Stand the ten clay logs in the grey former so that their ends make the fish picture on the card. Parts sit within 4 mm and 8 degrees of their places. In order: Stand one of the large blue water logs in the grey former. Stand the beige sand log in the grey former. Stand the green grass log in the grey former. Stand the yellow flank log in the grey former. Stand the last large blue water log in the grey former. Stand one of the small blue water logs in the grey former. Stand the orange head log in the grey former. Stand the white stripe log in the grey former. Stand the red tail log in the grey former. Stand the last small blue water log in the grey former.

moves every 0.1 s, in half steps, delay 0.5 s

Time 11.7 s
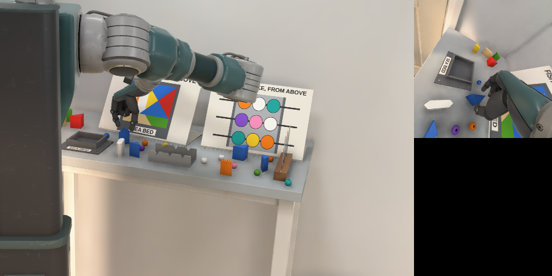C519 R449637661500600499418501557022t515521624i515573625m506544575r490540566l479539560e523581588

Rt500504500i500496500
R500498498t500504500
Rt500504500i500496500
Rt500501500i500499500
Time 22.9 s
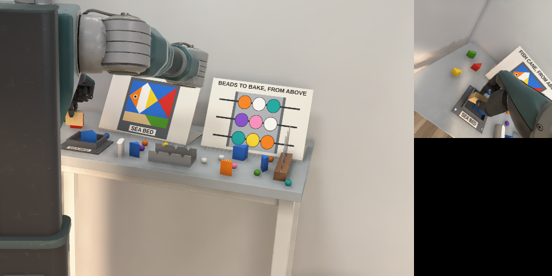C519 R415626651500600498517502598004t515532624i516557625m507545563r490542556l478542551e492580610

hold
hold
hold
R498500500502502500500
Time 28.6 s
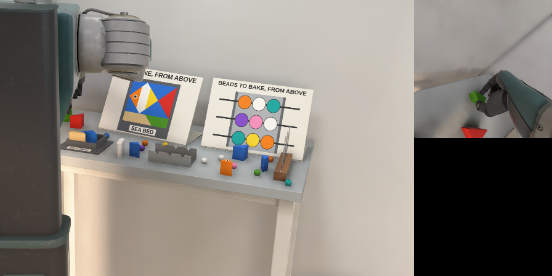C519 R398641705500600499458501591007t515530624i515561626m506543574r490540566l479539559e455579616

Ri502489496m500500497
Rm500500497r500500497l501501497
Rm500500497r500500497l501501497
Rm500500497
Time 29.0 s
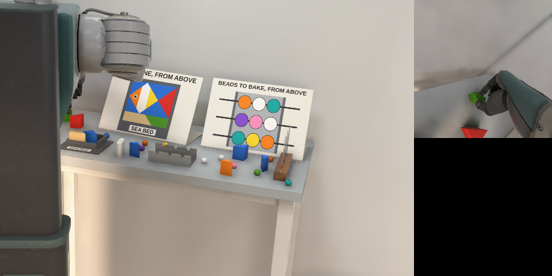C519 R398641705500600499458501591004t515531625i516558626m506543574r490540566l479539559e455579616

Rm500500497r500501497l500500498
hold
R501496494m500500497r500501497l500500498
hold
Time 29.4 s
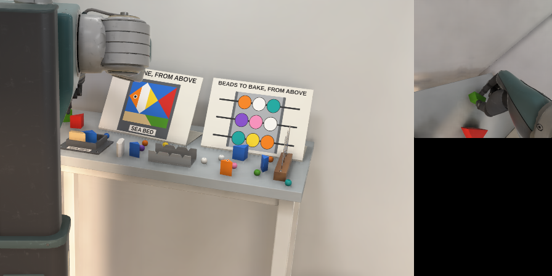C519 R398641705500600499458501591003t515532624i516557626m506544571r490540562l479539556e455579616

R499498496m500500497r500501498l500501498
hold
R497492497t502512496m500501498
R499482496m500501498r499501499l500501500
R501460496e514480505
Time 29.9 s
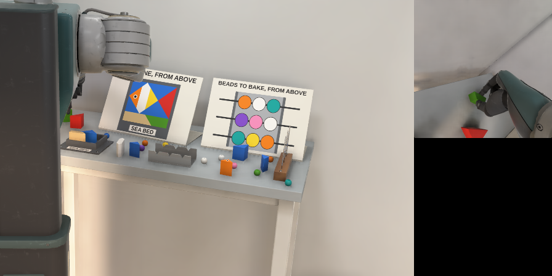C519 R398641705500600499458501591004t515532624i516557626m506544567r490541558l479540553e455579616

R501432494e523468509
R508424482500506500500e543466508
R517440459500512500500
R533468432500522500500
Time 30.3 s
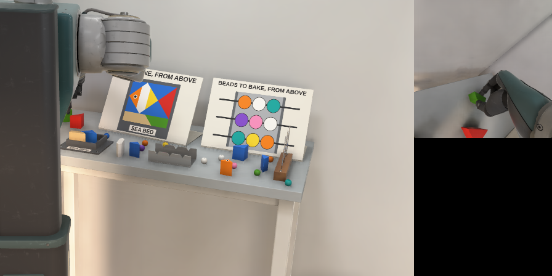C519 R398641705500600499458501591004t515532624i516557626m506544564r490542557l478541551e455579616

R547486406500532500500
R557496389498538500500
R559500378498542499500e591506476
R560502376498544499500
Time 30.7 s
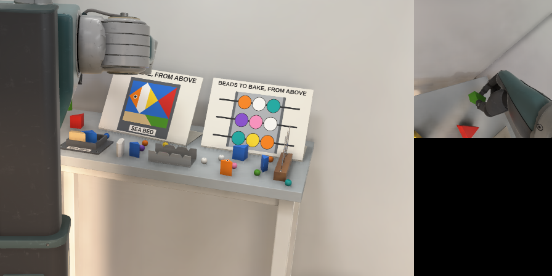C519 R398629704500600499459500591004t515532624i516557626m506545563r490542556l478541551e461574617

R562502376498544499500
R562502376498544499500
R561502378497542497500e549512473
R554504392495538497500e539512476
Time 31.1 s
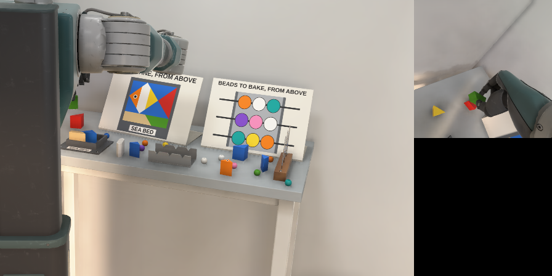C519 R407625687499600500478500598004t516533624i516557626m506545563r490542556l478542551e482574615

R543510415495530497500e528510481
R527520444498520499500
R511534470498510499500
R501536487498504499500
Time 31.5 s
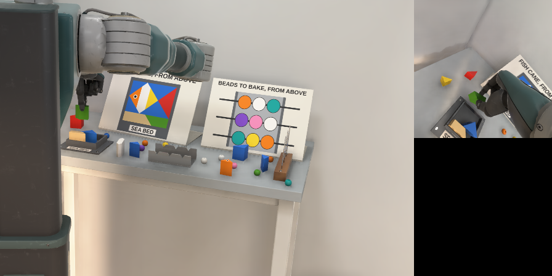C519 R420625663499600501508499600004t516533624i516557626m506545563r490542556l478541551e497577609

R497528497
R498514499t502511497r500501500
hold
hold
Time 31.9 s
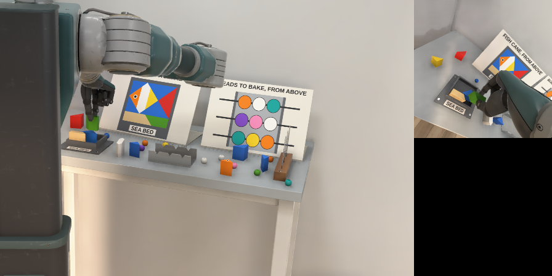C519 R430627645500600500529500596004t516533624i516557626m506545563r490542556l478541551e503579605

hold
hold
R498500499
hold
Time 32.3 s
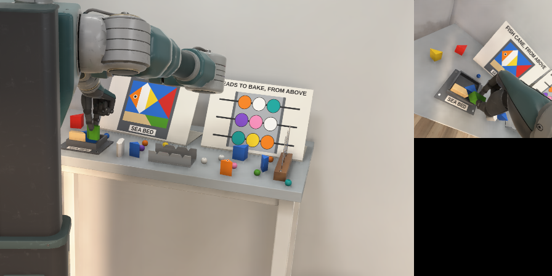C519 R430633644501600499531501595004t516533624i516557626m506545563r490542556l478542551e503582604

R498500499
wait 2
R494500501504498499500
R489502505506494499500
R485502506
R487502505502496500500
R489502505
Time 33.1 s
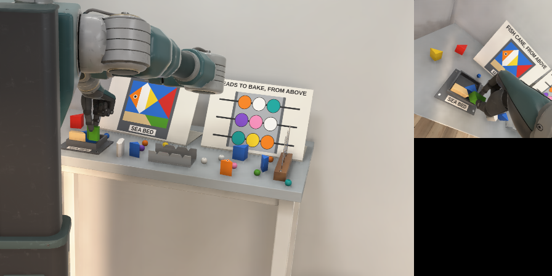C519 R430633644501600499531501595004t516532624i516557626m506545563r490543556l478542551e503582604

R494504501
R496506499502500500500
R498510499
R498512499
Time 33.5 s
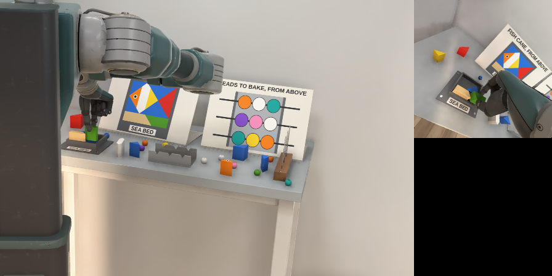C519 R428633646501600501528498596004t516532624i516557626m506545563r490543556l478542551e502582604

R500510498
hold
hold
hold
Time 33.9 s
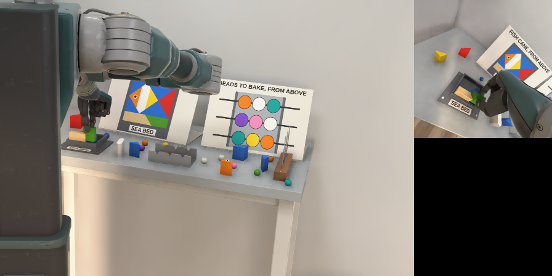C519 R427635646501600502527497596004t516532624i516557626m506545563r490543556l478542551e501583605

R497500497t501506499i501494498
R498502499t499500500i500499500
Rt500499500i500501500
R498500499t500499500i500502500
Rt501499500i500503500
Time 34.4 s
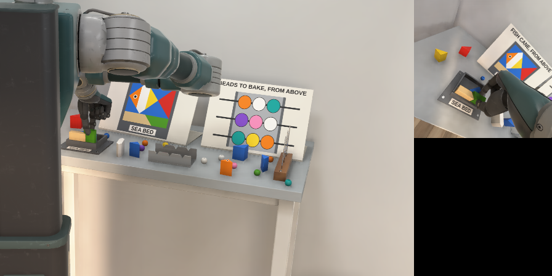C519 R427636646501600502527497596004t516532624i516557626m506545563r490543556l478542551e501584604

R498496499t500498500i499504500
R498490499t500491500i499513500m500499504r500498503l500499501
R494482501500496500500t500493500r500497504l501498505
R480482511500486500500t499496500i499507500m500499508r500498507l500499504e498482509
